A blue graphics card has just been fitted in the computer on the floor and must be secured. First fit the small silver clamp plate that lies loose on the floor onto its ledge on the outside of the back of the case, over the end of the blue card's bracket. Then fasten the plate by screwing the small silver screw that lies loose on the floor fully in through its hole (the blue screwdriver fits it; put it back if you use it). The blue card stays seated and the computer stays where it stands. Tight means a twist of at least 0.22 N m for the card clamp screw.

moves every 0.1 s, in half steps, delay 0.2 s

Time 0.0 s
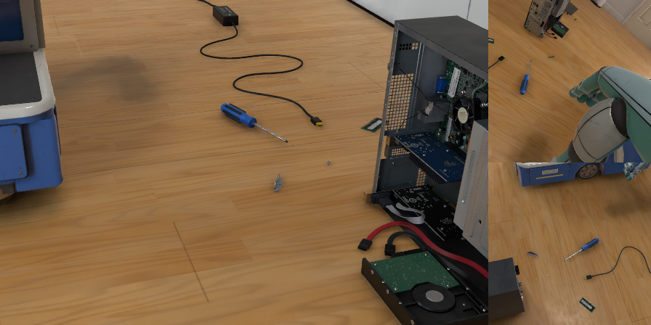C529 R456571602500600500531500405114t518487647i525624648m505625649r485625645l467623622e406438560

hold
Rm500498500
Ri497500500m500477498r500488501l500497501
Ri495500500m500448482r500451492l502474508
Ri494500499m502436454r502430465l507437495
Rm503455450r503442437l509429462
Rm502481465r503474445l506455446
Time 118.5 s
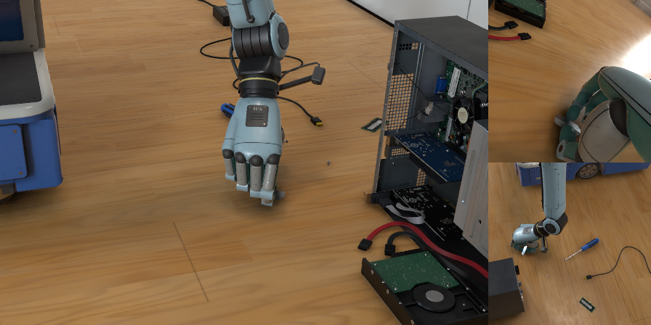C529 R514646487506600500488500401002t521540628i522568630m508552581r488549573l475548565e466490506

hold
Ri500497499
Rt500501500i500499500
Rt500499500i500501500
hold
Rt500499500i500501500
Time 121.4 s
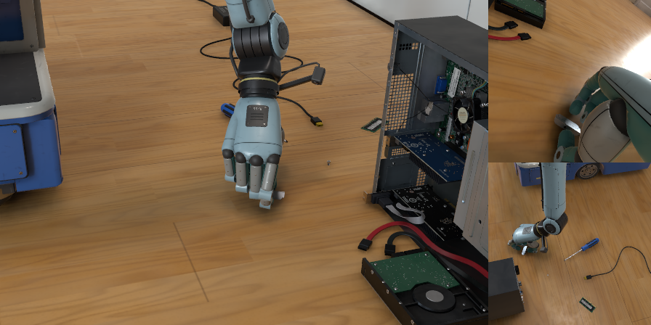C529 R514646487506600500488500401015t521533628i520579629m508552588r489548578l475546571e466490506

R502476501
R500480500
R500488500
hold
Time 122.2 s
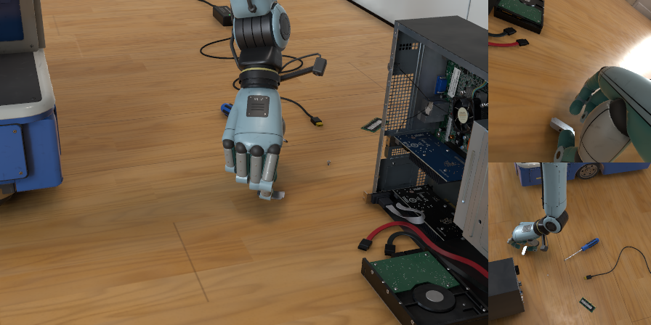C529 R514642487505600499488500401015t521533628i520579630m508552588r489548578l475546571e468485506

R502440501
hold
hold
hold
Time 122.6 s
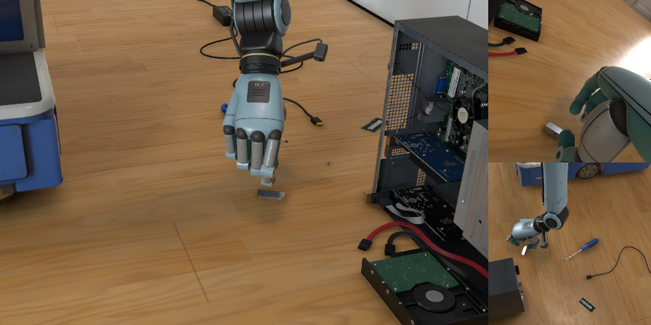C529 R514635487505600499488500401015t521533628i520579630m508552588r489548578l475546571e471477507

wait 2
Rt504502501i500503501m500500502
Rt530517503i498523509m499500517r499499508l500500502
Rt551539494i501557507m497535554r498508538l500499516
Rt552558477i507575491m497597552r493556563l492526548
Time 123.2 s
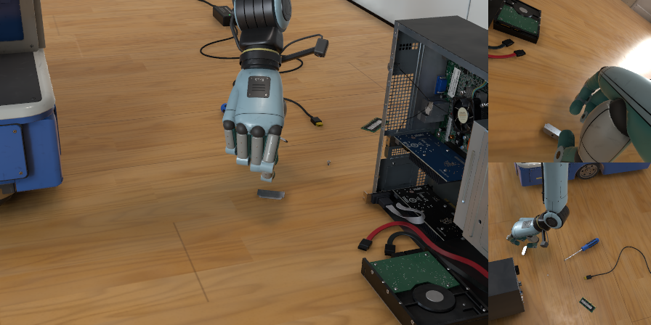C529 R514634487505600499488500401015t523534629i520582631m508551590r489548578l475546571e471476507

Rt525566463i510557482m499620516r492609539l478577543
Rt494556464i510529483m501588482r493607501l478592515
Rt486532478i506511490r497563478l485570483
Rt493511491i502501500m500507494r500517489l496527483
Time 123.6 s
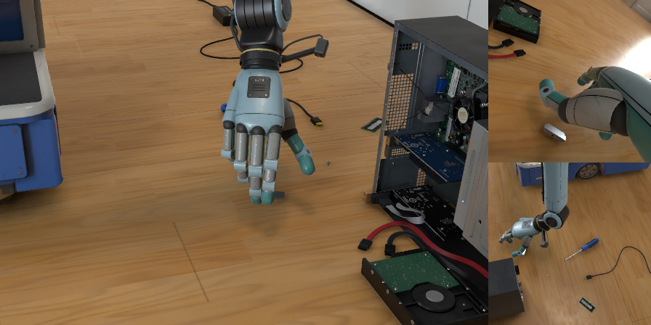C529 R514634487505600499488500401040t583601603i527660625m505658641r481629643l460597625e471476507

Rt498492507i493475520m499475515r501493505
Rt493474516i489434533m499419518r503446520l502481512
Rt479458516i491406524m501386479r506398495l512430514
Rt465448502i498417506m503411446r507401451l520408479
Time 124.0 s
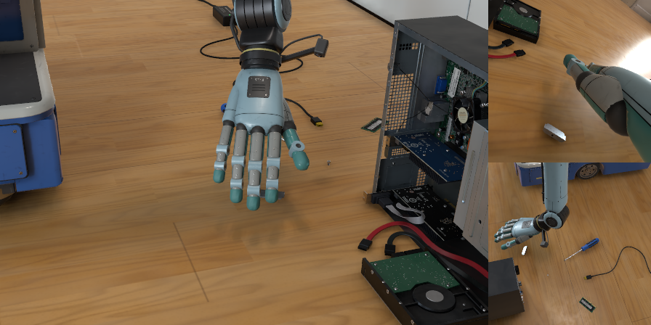C529 R514634487505600499488500401020t570617594i526651634m505659639r480657629l451642606e471476507

Rt467457493i501457497m502460447r506443442l517432452
Rt476473492i500489498l512475455
Rt488487498i500497499m501499493
Rt495497497m500500497r500500493l501500495
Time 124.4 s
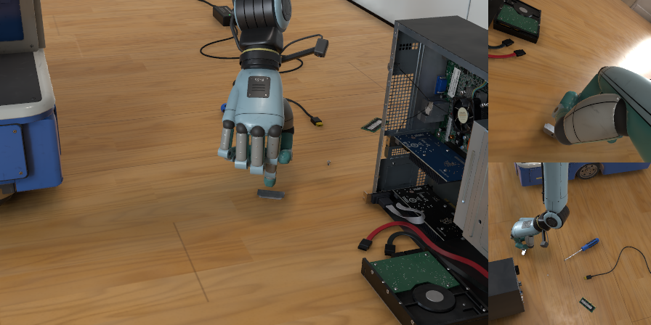C529 R514634487505600499488500401000t535560601i520560649m507552593r488548588l472546582e471476507

R509500485496494500500t498498497i500496499
R525498456490480496500t499500498m500500499
R541498434483468494500t499500498
R550498418479460492500
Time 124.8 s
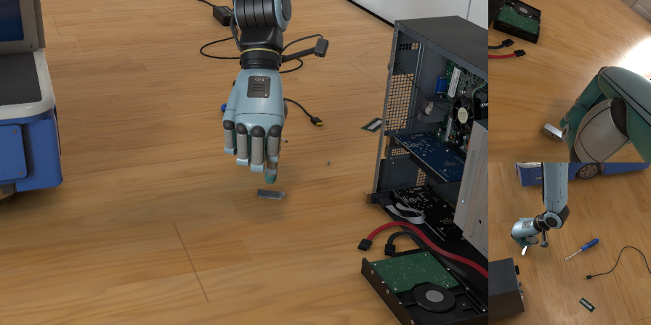C529 R514634486505600498489499401000t526552596i520557648m507552589r488548579l474546572e471477506

R558496418476458490500
R558496421476456490500
R557494427477454488500
R557494434477454488500
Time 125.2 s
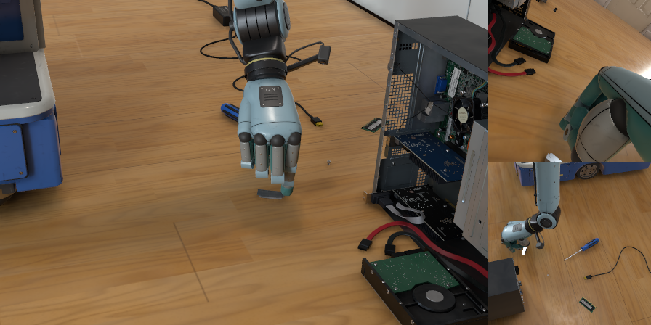C529 R522634474509599490509489401000t525553595i520557648m507552589r488548579l474546572e471480500

R557492441478454486500
R555492449478454486500
R551490456480454487500
R548490464481452486500
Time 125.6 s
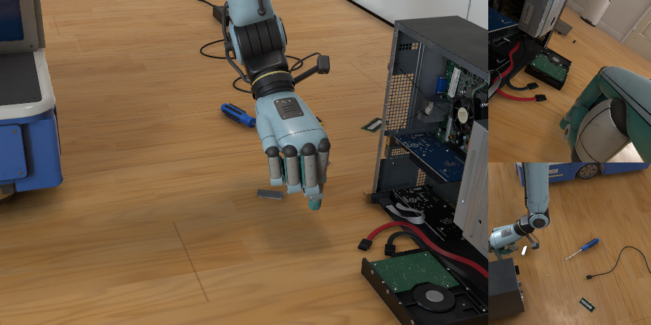C529 R531633463518597482532477408000t525553595i520557648m507552589r488548579l474546572e470483493

R544490471482452487500
R542492477482452487500
R537492485484452488500
R533492492485450486500
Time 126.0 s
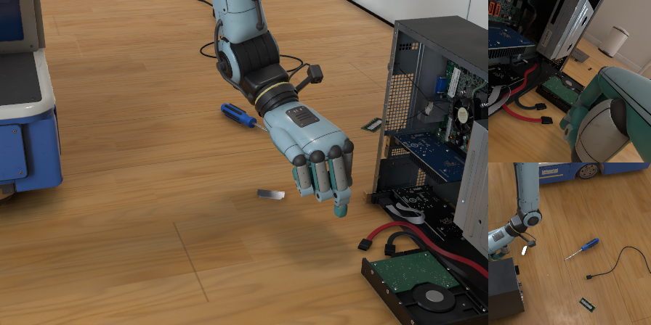C529 R539631457529593478551465421000t525553595i520557648m507552589r488548579l474546572e469486487

R528494501487450487500
R522496506488450488500
R518496513488450488500
R510498518490450489500
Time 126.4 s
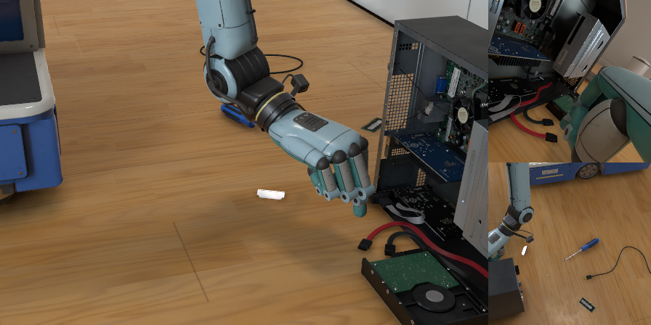C529 R545630456539589479567456440000t525553595i520557648m507552589r488548579l474546572e467489481

R504498524490448489500
R497500528492448490500
R489502533493448493500
R481502538493448493500
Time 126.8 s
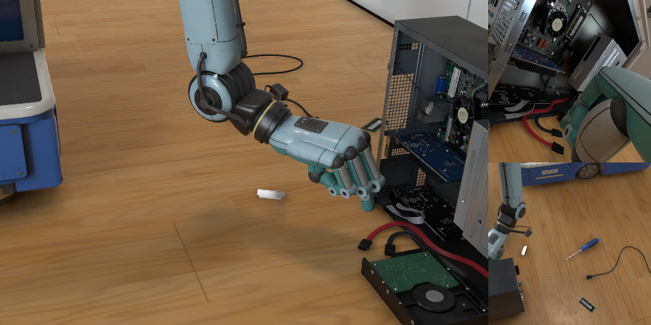C529 R547629459549586485577450462000t525553595i520557648m507552589r488548579l474546572e465491475

R474504543494448494500
R465506545495448492500
R459508548497448493500
R451510549498446496500
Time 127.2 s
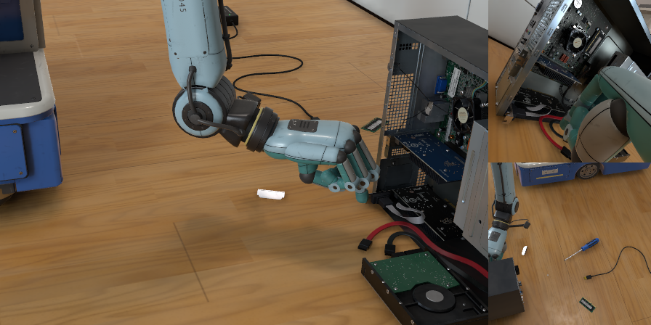C529 R544630465554584495583446486000t525553595i520557648m507552589r488548579l474546572e463492469

R442510551498446499500
R435512552498446499500
R427512549498446499500
R420514549500446500500
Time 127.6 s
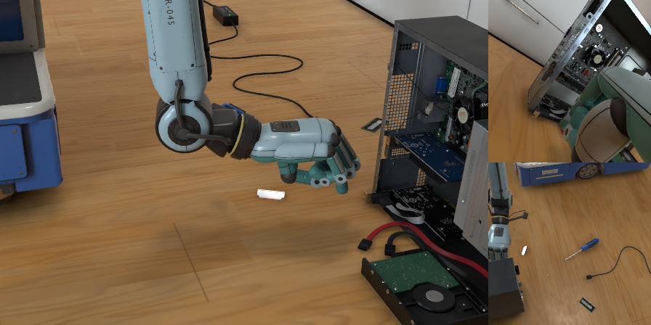C529 R537631473555583507582444510000t525553595i520557648m507552589r488548579l474546572e461494463

R414514548499448502500
R410514548501450503500
R418522541501456503500
R434534530501466503500
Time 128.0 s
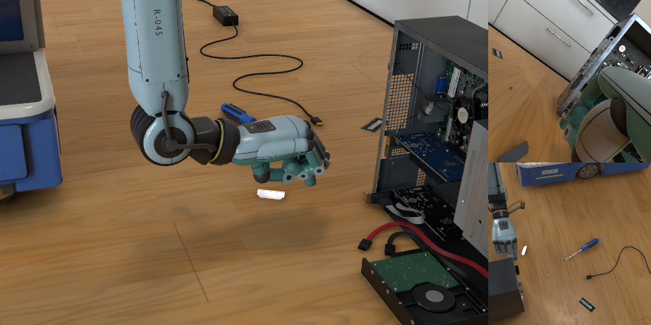C529 R525633481551583521577445533000t525553595i520557648m507552589r488548579l474546572e459495458

R457538520502476501500
R478528510502486501500
hold
hold
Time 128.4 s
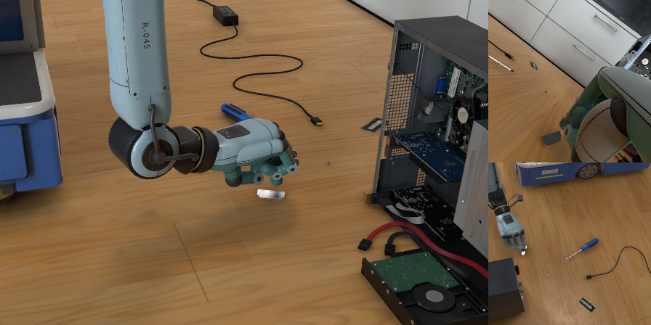C529 R515638486546584529570445546000t525553595i520557648m507552589r488548579l474546572e456499455

hold
hold
hold
R500502500
R500504500
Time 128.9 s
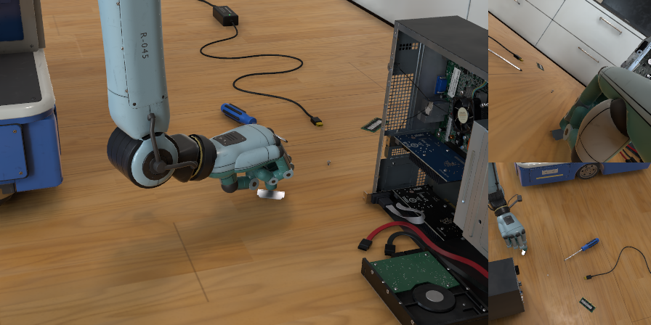C529 R514639487545584530569445547000t525553595i520557648m507552589r488548579l474546572e455500455

R500506500
hold
hold
hold
hold
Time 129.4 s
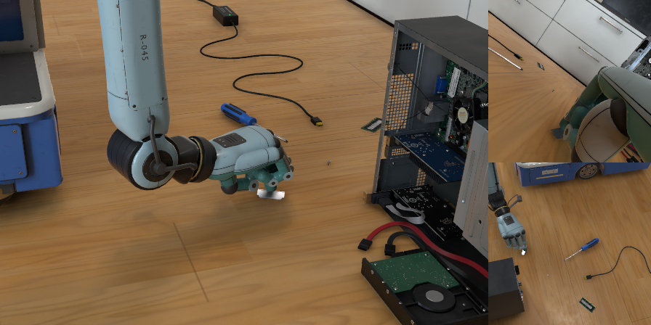C529 R514640487545584531569445547000t525553595i520557648m507552589r488548579l474546572e455501455

R500500500
hold
hold
hold
R500502500
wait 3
R501500503494500501500
R500498504487500502500
R500496507482500503500
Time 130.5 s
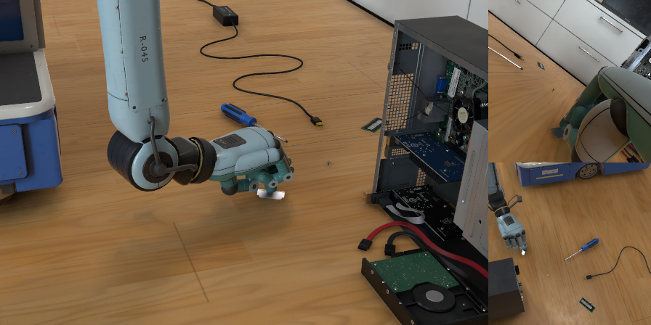C529 R514640487545584530569446547000t525553595i520557648m507552589r488548579l474546572e455501455

R501496510476500504500
R500498512475500506500
R503496511474500505500
R502498513472500507500
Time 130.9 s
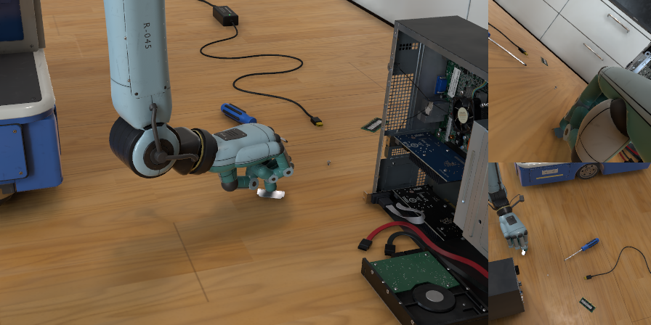C529 R514640488544587521570452553000t525553595i520557648m507552589r488548579l474546572e458496458

R502498513471500505500
R502498513471500505500
R500498512471500505500
R500498507479500504500
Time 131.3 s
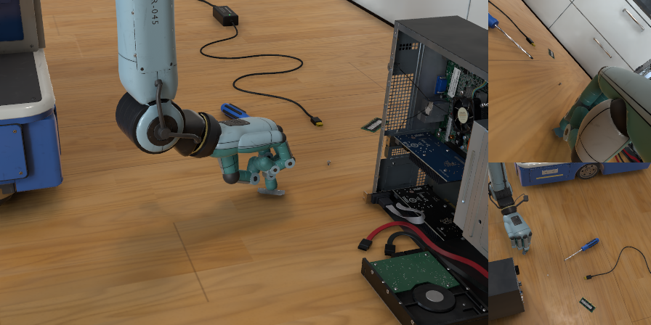C529 R515640489542591508571462559000t525553595i520557648m507552589r488548579l474546572e461490464

R500498504
hold
hold
hold
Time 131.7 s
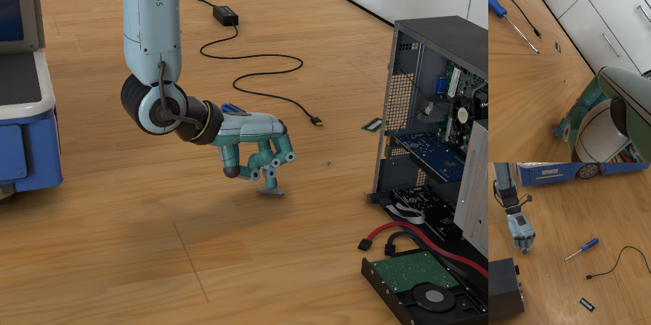C529 R515639489540592500572469562000t525553595i520557648m507552589r488548579l474546572e463487468

R502500504492500502500
R502500508482500503500
R503500511475500503500
R502502513472500504500
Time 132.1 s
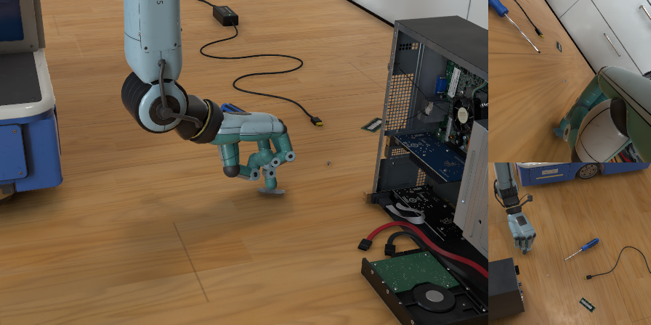C529 R515639490540592497572471563000t525553595i520557648m507552589r488548579l474546572e463486470

R502502513471500505500
R502502513471500505500
R503502511471500505500
R503502511474500505500
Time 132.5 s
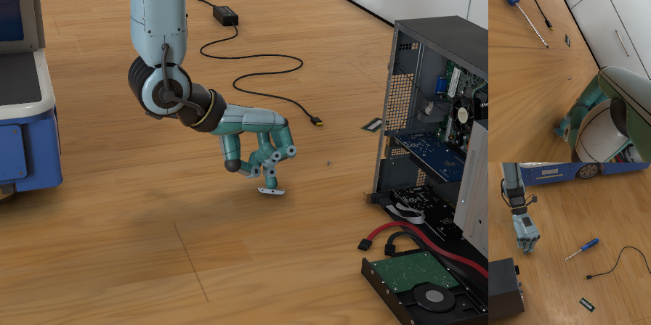C529 R515640491538591483573482566000t525553595i520557648m507552589r488548579l474546572e464483477

R500502507481500505500
hold
hold
R499500502
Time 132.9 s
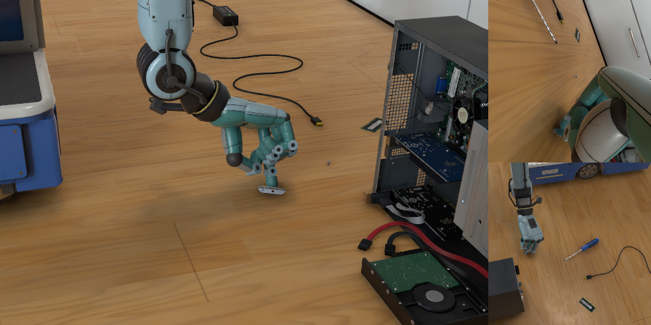C529 R515640492536589472573492568000t525553595i520557648m507552589r488548579l474546572e465481483

hold
hold
Ri500499499
R502500501
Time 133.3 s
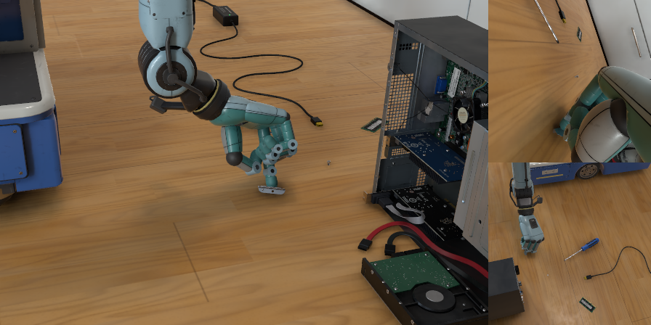C529 R515640492535589472573493568000t525553595i520557648m507552589r488548579l474546572e465481483

R501500503i500499499
R502502504i499504502
R501502506i500501501
hold
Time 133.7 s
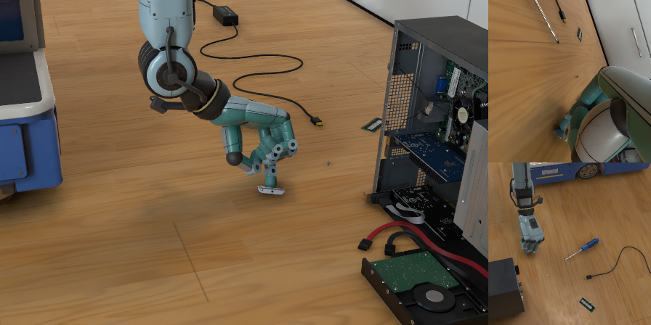C529 R515640492535589472573493568000t525553595i520557648m507552589r488548579l474546572e465481484

R501500506
hold
R501502506
hold
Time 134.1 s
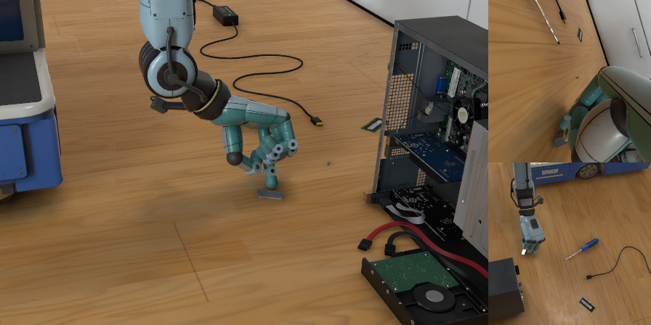C529 R515640493535589472573493568000t525553595i521557648m507552589r488548579l474546572e465481484

R501500506
hold
R501498506
hold
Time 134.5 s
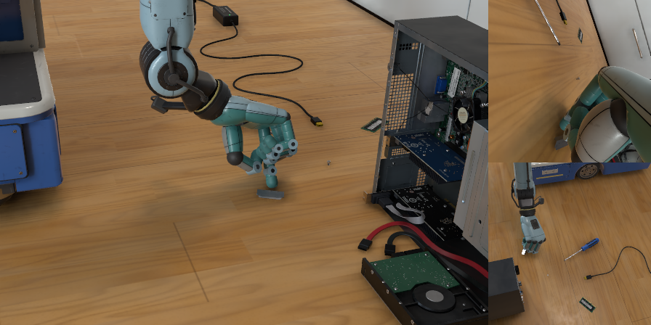C529 R515640494535589472573493568000t525553595i521557648m507552589r488548579l474546572e464481485

R501500506
hold
R501498503
hold
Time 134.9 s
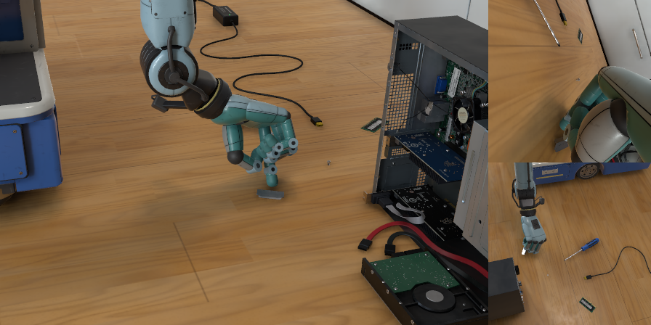C529 R516640494535589472573493568000t525553595i521557648m507552589r488548579l474546572e464481486

hold
hold
R500490496508500498500
R499482490517500496500
R499482483529500495500
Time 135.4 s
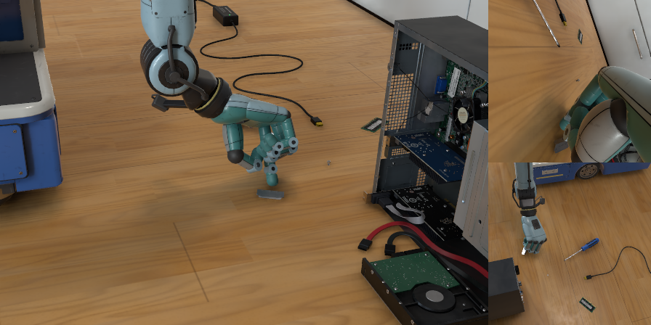C529 R515640494535589472573493568000t525553595i521557648m507552589r488548579l474546572e465481485

R496490476539500494500
R495498474546500493500
R493500472549500493500
R496502472550500491500
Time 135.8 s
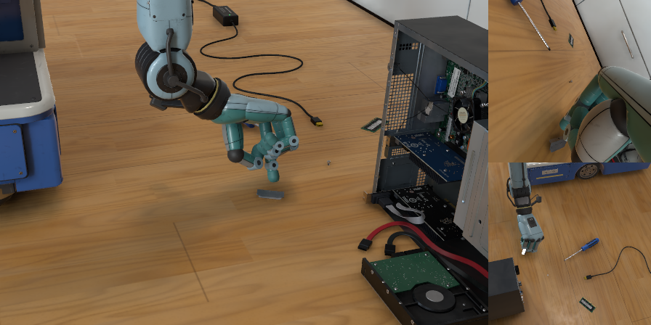C529 R516638493538591485573481566000t525553595i521557648m507552589r488548579l474546572e464482476

R495502474550500491500
R495504474550500491500
R495504474547500492500
R496508476542500493500
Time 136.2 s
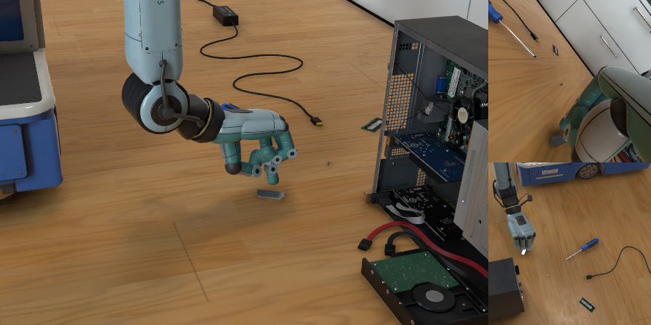C529 R515638490542590509572462558000t525553595i521557648m507552589r488548579l474546572e461490463

R495510481532500494500
R497510489522500495500
hold
hold
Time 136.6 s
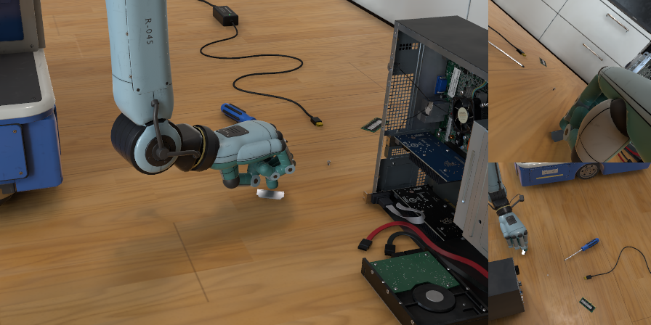C529 R515639487545585527570448549000t525553595i521557648m507552589r488548579l474546572e456499456

hold
hold
R500502500
R500504500
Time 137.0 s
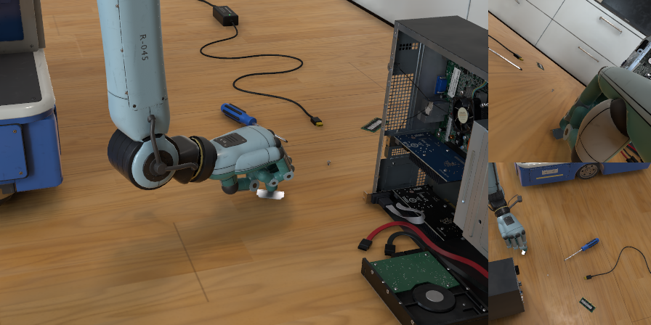C529 R515640487546584530569445547000t525553595i521557648m507552589r488548579l474546572e455501455

hold
hold
R500502500
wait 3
R501500503494500501500
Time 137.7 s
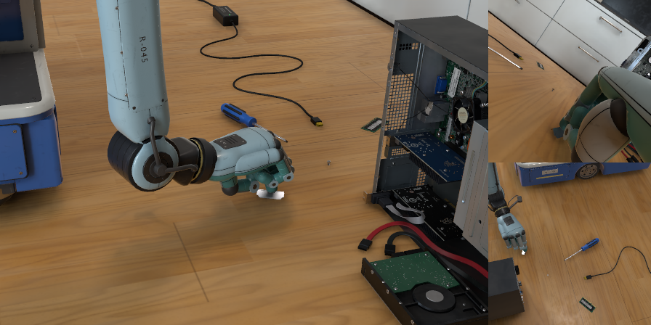C529 R515640487546584530569445547000t525553595i521557648m507552589r488548579l474546572e454501455

R501498506486500503500
R502496508481500505500i499500500
R503496511476500504500
R502498513476500504500
R502498513475500503500
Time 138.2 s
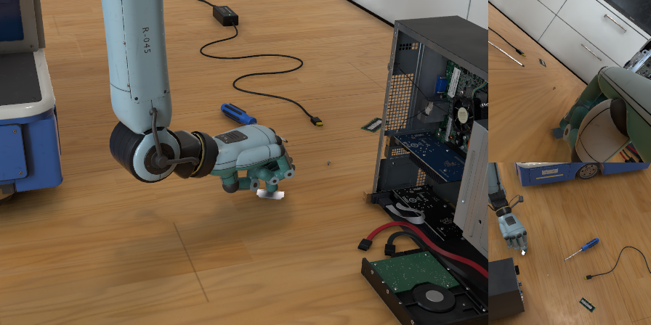C529 R515640487544587524570450551000t525553595i520557648m507552589r488548579l474546572e457497457

R502498513474500505500
R502498513474500505500
R503498511474500505500
R500500512475500506500
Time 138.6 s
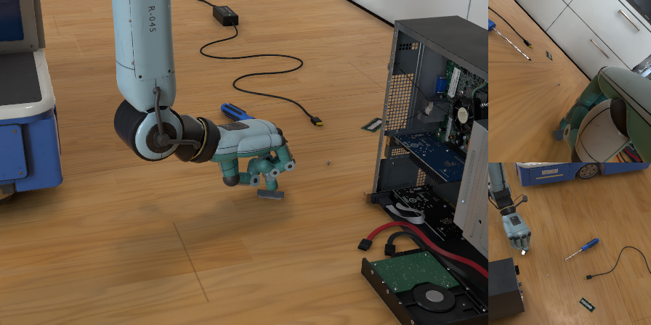C529 R515640489543590512571459557000t525553595i520557648m507552589r488548579l474546572e460492463

R502498513475500506500
R502500513475500506500
R503500514474500505500i500499500
R500502512475500503500
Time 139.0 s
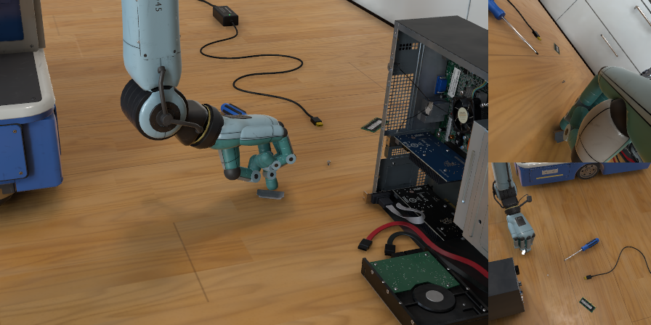C529 R515640490540592500572469562000t525553595i520557648m507552589r488548579l474546572e462488469

R502500508482500503500
Ri500501500
hold
hold
